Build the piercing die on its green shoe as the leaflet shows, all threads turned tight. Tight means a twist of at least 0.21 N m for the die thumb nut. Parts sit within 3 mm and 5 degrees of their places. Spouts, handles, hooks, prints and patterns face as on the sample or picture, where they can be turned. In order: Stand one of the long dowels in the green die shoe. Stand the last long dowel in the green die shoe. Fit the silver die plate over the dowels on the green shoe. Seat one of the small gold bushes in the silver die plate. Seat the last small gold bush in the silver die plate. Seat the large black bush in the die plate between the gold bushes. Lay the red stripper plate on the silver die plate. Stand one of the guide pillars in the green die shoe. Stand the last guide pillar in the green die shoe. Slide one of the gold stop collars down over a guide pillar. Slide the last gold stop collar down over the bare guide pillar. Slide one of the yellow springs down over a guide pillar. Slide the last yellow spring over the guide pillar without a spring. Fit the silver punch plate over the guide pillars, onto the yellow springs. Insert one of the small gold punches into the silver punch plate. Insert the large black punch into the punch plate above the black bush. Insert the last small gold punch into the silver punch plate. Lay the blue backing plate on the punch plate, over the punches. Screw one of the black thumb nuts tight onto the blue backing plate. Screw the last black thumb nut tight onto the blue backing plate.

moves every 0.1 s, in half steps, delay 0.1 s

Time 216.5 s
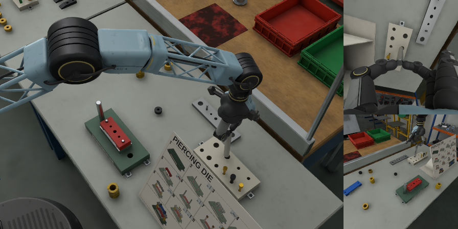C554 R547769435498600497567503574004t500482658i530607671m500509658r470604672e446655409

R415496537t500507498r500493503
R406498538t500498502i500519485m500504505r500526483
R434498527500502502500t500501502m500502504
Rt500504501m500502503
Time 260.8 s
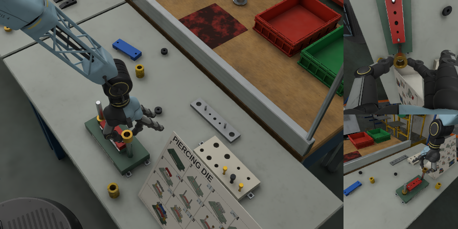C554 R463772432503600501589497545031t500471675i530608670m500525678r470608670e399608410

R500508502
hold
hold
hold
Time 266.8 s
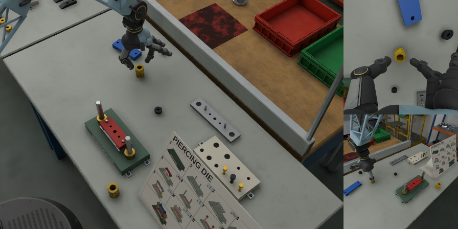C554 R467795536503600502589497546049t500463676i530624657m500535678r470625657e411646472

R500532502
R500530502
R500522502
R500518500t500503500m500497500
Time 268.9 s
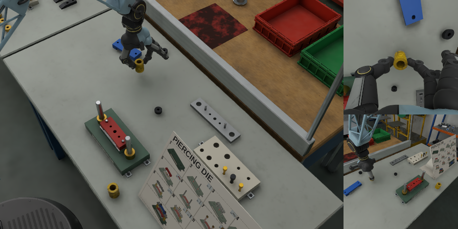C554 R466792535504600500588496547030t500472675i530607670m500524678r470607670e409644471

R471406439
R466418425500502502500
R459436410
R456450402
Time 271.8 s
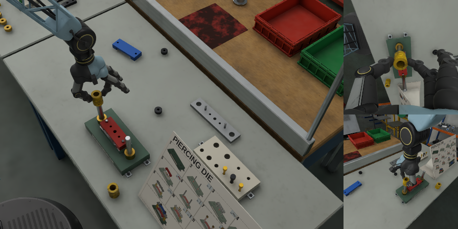C554 R434767470504600502589495545030t500472675i530599675m500524678r470599675e380603428

R500508500
R500506500502500500500
hold
hold
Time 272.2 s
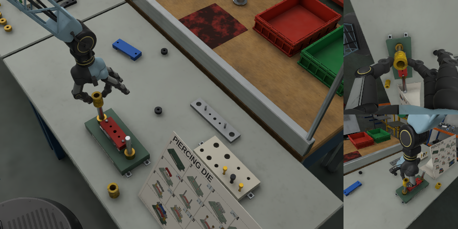C554 R434769470504600502589495545030t500472675i530599675m500524678r470599675e381603429

hold
hold
R500524500
R500548500
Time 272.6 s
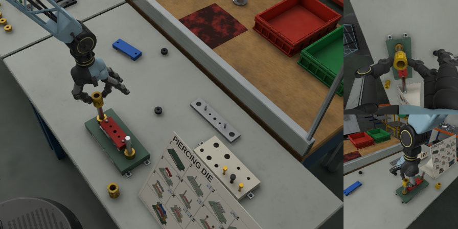C554 R434769470504600503589495545030t500472675i530599675m500524678r470599675e382603429

R500564500
R500562500
R498560498
R500558498
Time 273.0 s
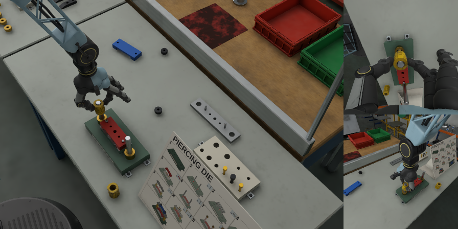C554 R434781470504600503589495545030t500472675i530599675m500524678r470599675e390609435

R500542500
R498524500
R498512500
R500510498
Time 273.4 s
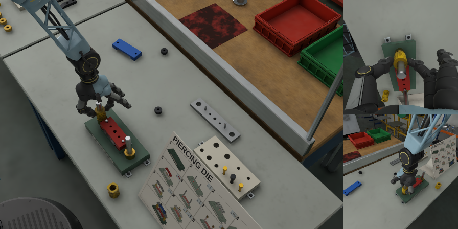C554 R434789470504600503589495545030t500472675i530599675m500525678r470599675e396614440

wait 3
Rt500514496i500499500m500478492
R500502500t500505499i500499500m500492498
R500500500t500499500i500501500m500500501
R500498500i500501500m500501500
R500496500t500499500
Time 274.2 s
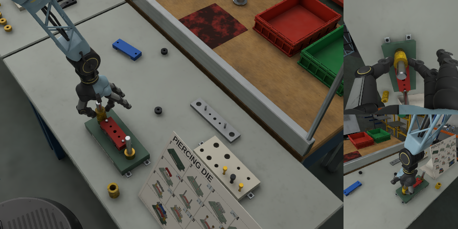C554 R435790470504600503589495545033t500471675i530600675m500527679r470599675e396614440

R500492498t500499500m500500499
R503478486t500497500m500502500
R507462466t500492500i500508495m500507500r500508495
R516458433500498500500i500513492m500509499r500514491
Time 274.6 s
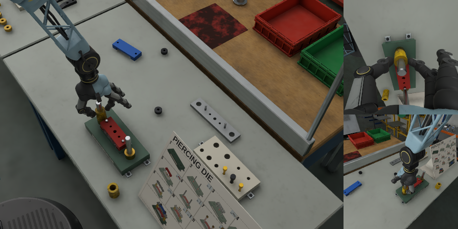C554 R435787468504600503589495545037t500469675i530600675m500529678r470600675e395613438

R524464406500496502500t500495500i500514491m500506499r500519487
R529472390500494502500i500514490m500502500r500515489
R530476386498492502500i500512491r500511491
R528476386498492500500i500510492r500507494
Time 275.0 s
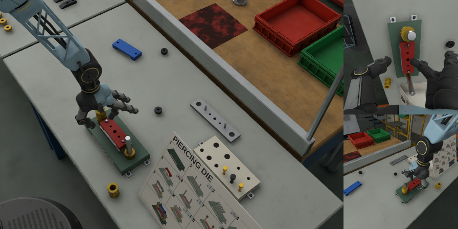C554 R440780450504600503588495548050t500463676i530616664m500535678r470619662e393608424

R528478386498494500500
R530478386500494500500i500503497
R528480386498492502500r500501499
R528488386498492502500
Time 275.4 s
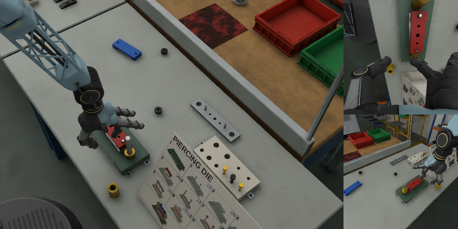C554 R445775427504600503585495553049t500463676i530623658m500535678r470624658e392604409

R527502390498494500500i500503497
R525534398500494500500
R521560411498494500500
R515578441
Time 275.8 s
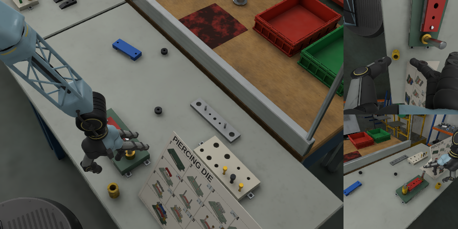C554 R450778406503600503582496557049t500463676i530622660m500535678r470624657e394605396

R509578467498498500500
R503564488
R500546496
R500526500
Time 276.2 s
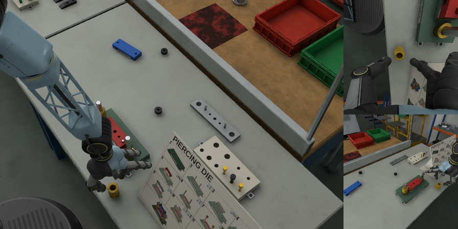C554 R452792399502600503581497558049t500463676i530622660m500535678r470624657e409614391

R498512500
R500504500
hold
hold
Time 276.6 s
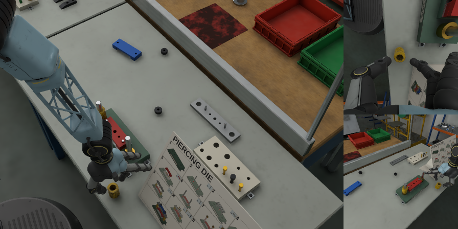C554 R451795399503600502581497558049t500463676i530622660m500535678r470624657e412617392

hold
hold
R500510500
R498520500
R498530500
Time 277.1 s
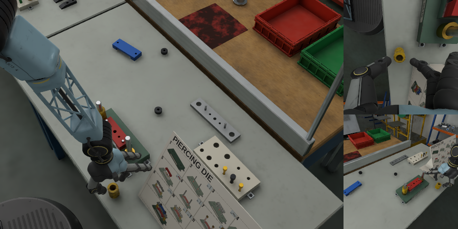C554 R451796399503600502581497558049t500463676i530622660m500535678r470624657e413617392

R500532500498500500500
R500528500
R500522502t500501500i500503497m500498500
R498516500t500504500m500495500
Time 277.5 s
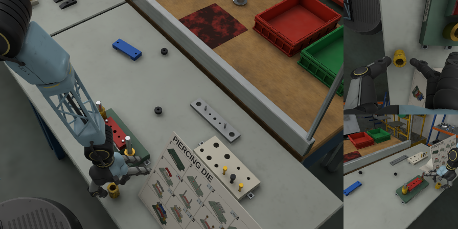C554 R451802399503600501581497558049t500463676i530622660m500535678r470624657e418621394

R498510500
R500506500t500504500m500495500
Rt500504500m500495500
Rt500504500m500495500
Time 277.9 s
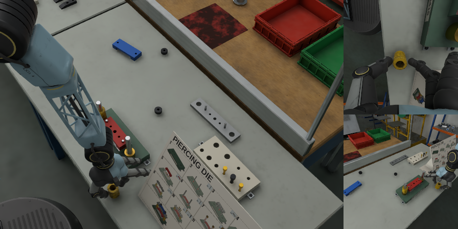C554 R451804399503600501581497558040t500467676i530621661m500530678r470624657e420623394

Rt500504500m500495500
Rt500499500m500495500
Rt500501500m500499500
Rt500507498i500502498m500489496r500497503
Rt500515496i500498501m500479492r500494505
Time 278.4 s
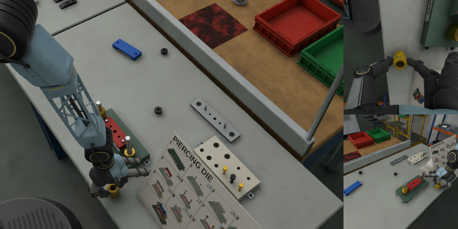C554 R451804399503600501581497558034t500468676i530621661m500525678r470624657e420623394

Rt500520493i500495504m500472488r500493506
R500490500i500494505r500492506
R500474500t500519494i500495503m500472489r500492506
R500450502i500496502r500492506
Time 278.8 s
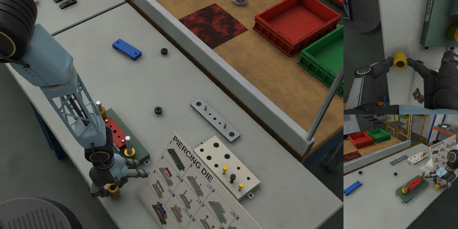C554 R451803399503600501581497558030t500471675i530613667m500524677r470616664e420623394

R502424502i500497502r500492505
R503404506i500492505r500492505
R505394510i500492505r500492505
R506392519i500495503r500492505
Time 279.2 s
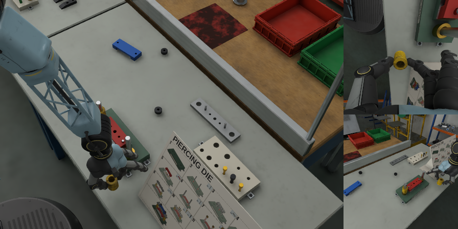C554 R452788400503600501581497558030t500471675i530606671m500524678r470606670e408614393

R512392527i500497501r500492504
R518402544500498502500
R525416562i500497501r500496502
R531442581i500496502r500497501
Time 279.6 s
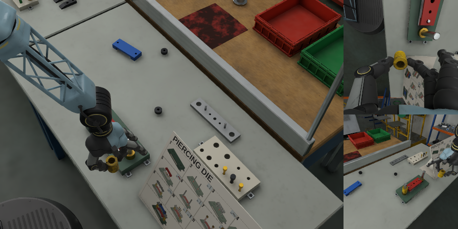C554 R454767407503600501581497559030t500471675i530601674m500524678r470597675e390603395

R536470595502498500500i500495502
R534492593
R531504581
R523506560
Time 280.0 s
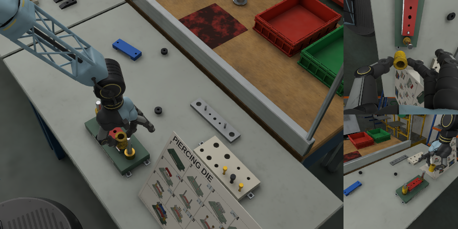C554 R461762424502600502580497560030t500471675i530596676m500524678r470595676e389603402

R515510541
R508510523
R503508510
hold
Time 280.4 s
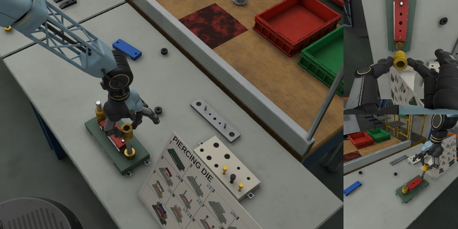C554 R464764432502600502580497560030t500471675i530595676m500524678r470595676e394605406

R500500500
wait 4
R496504500500498498500
R494508501502498498500
R496508502
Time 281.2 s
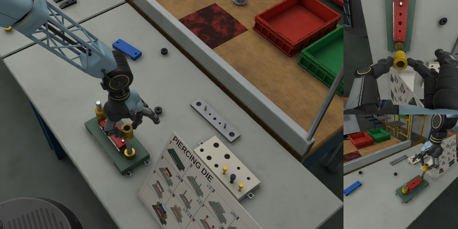C554 R464765432503600502580497560030t500471675i530595676m500524678r470595676e394605406

R500508500
R500508500
R500508500
R500506500
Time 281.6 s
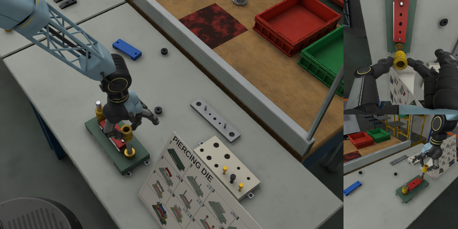C554 R463767432503600503580496560030t500471675i530595676m500524678r470595676e395606406

R500506500
R500508500
R500508500
hold
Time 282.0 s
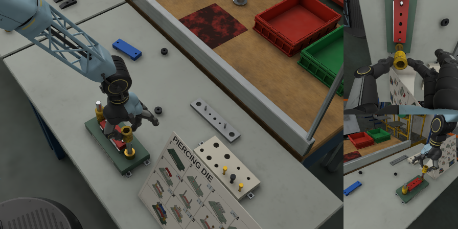C554 R463768432503600503580496560030t500471675i530595676m500524678r470595676e397607406

hold
hold
R498522500
R500548500
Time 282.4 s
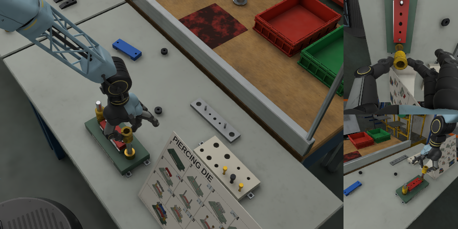C554 R463769432503600503580496560030t500471675i530595676m500524678r470595676e397607406

R500564500
R500562502
R496560502
R498558500
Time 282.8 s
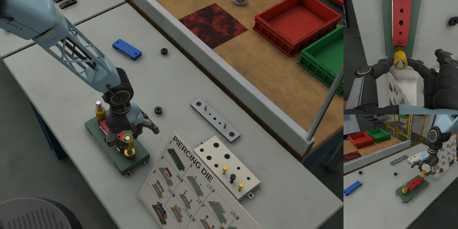C554 R463781433503600503580496560030t500471675i530595676m500524678r470595676e406612408

R498544500
R498524500
R498510500
R500508500
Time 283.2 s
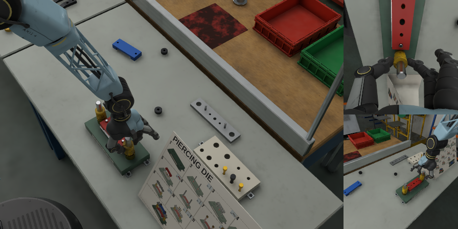C554 R463789432503600503580496560030t500471675i530595676m500524678r470595676e412617410

hold
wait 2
Rt500514496i500499500m500478492
R500498500t500505499i500499500m500492498
Rt500499500i500501500m500500501
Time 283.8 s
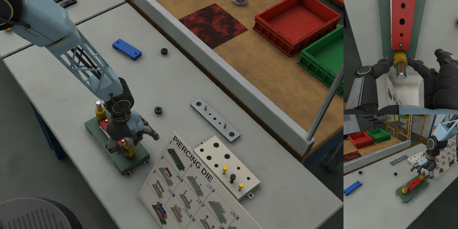C554 R463790433503600503580496560030t500471675i530595676m500524678r470595676e413618411

R500496500i500501500m500501500
R500494500t500499500
R500488500m500500499
R500468500t500497499m500502499e479480486
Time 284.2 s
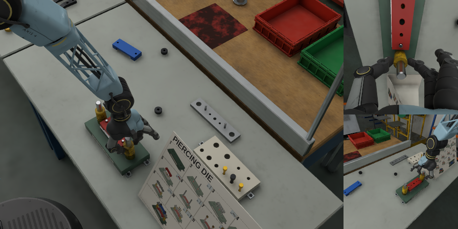C554 R463789433503600503580496560034t500469676i530596676m500527678r470595676e412617411

R500448500t500493500i500509495m500508500r500510495e463470481
R500448498t500492500i500517491m500509500r500519489
R498464498t500495500i500517490m500506500r500520488
R500484500t500498500i500516489r500518488
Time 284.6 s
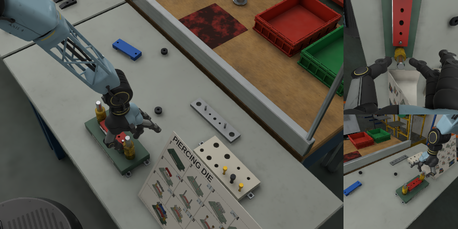C554 R463780432504600503580495560048t500463675i530607670m500534678r470607669e407613408

Ri500513490r500512491
Rt500501500i500510492r500508494
Ri500506495
Rr500502498
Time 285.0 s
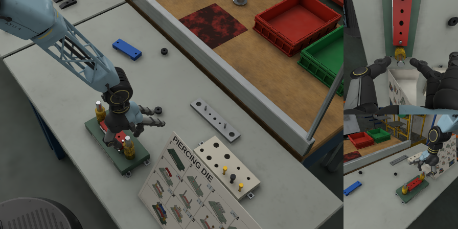C554 R463779432503600503580496560049t500462675i530622659m500535678r470623658e405612407

Rt500497502m500503501
Rt500484505i500501499m500516504r500501499
Rt500464505m500536504r500503497
Rt500452500m500547500r500503497
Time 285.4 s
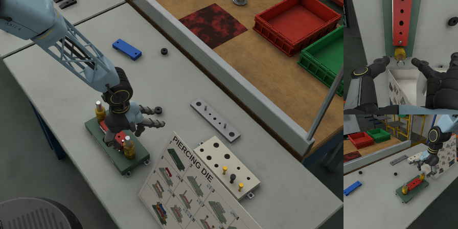C554 R463779432503600503580496560067t500454679i530624657m500544681r470621660e405612407

Rt500463497m500539496r500504496
hold
Rt500488496
hold
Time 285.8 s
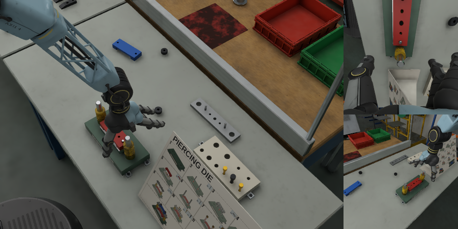C554 R463779432503600503580496560152t500414678i530624657m500589679r470621660e405612407

hold
R506476504t500501499m500497500r500504497
R517454509t500505500m500494500
R544442526t500509500m500491500
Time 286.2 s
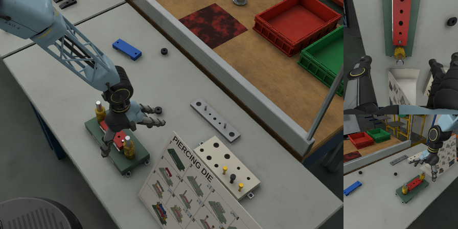C554 R464777433503600503580496560153t500410676i530624657m500588679r470623659e404611407

R571452540t500510499m500490499
R594472552t500510499m500490499
R600492555498498502500t500508499m500490499
R600506555t500507500m500490500
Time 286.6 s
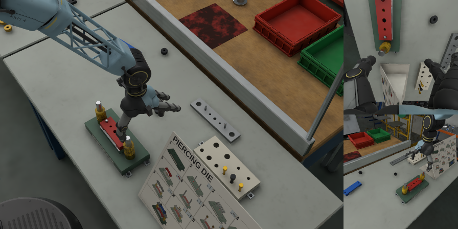C554 R478768441503600503580496560130t500422676i530624657m500575678r470625657e405611409

R600514557t500506500m500490500
R600518555500498498500t500507500m500489500
R598522554t500507500m500489500
R598526554t500508499m500488500
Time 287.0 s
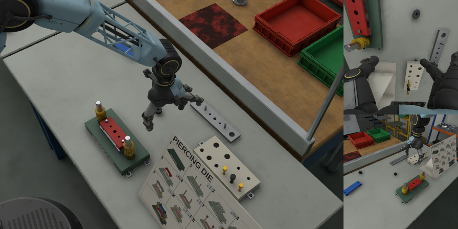C554 R498771452502600502579498562109t500430676i530624657m500562678r470625657e418622415

R596530554500500500500t500508499m500488500
R596532554500498500500t500509500m500488498
R594538552t500509500m500489493
R592542552t500509500m500491491
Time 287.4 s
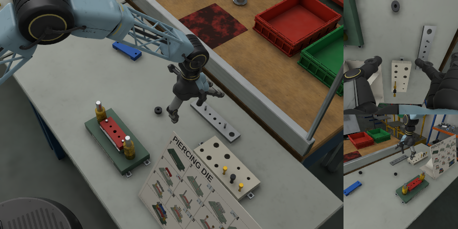C554 R518777463501600501578499562086t500438676i530624657m500547677r470625657e431637422

R588550552t500509500
R584558547500498498500t500509500m500496493
R577568543t500510495
R559570533t500511490
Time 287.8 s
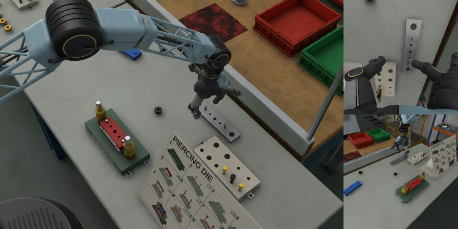C554 R535787472500600501578499563067t500448676i530624657m500538666r470625657e443657429

R540568523t500510491m500499499
R521552512t500504502i500498502m500493498r500497502
R510538505t500498501i500501500m500501500r500500499
R502520500t500501494m500502500r500501499
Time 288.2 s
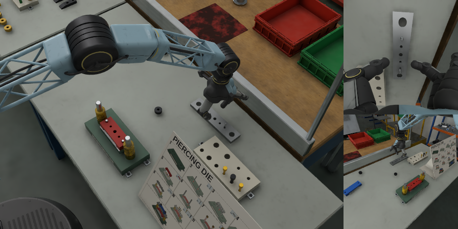C554 R543799477501600501577499563053t500459670i530624657m500534664r470623658e450674433

R500512500t500504496i500498502m500497499r500500501
Rt500500497i500499500m500501500r500501500
Rt500500498i500501499
Rt500500497i500503497m500503501
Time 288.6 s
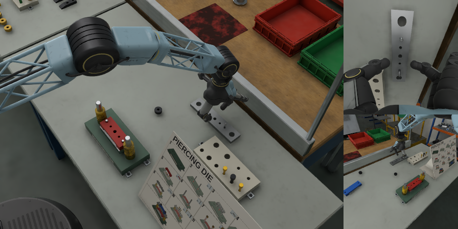C554 R543802477501600501577498563052t500460665i530622660m500535664r470625657e450676434

hold
hold
R498514500
R498526500
R498540500
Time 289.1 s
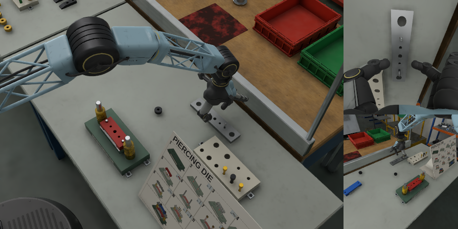C554 R543802477502600501577498563053t500461662i530622659m500537665r470625657e450676434

R500540500
R498540500
R500532500
R500524500
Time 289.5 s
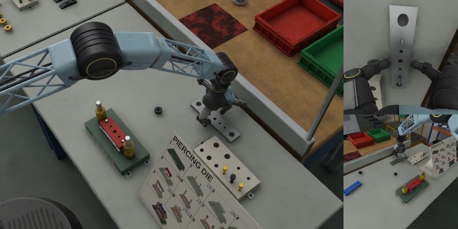C554 R542810477501600501577498563053t500461662i530622659m500537665r470625657e452681434

R500516500
R498512500
R500512500t500499501
R500512500t500501498i500503497m500499497
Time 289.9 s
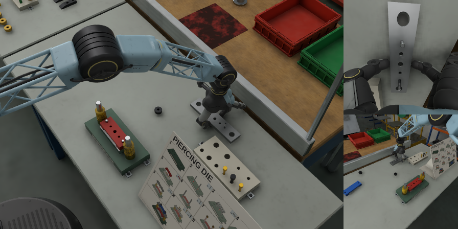C554 R542813477501600501577498563053t500461661i530622659m500537665r470625657e452684435

Rt500504497m500496496
Rm500495496
Rt500502500i500503497m500499500
Rt500507501i500501499m500487497r500498502
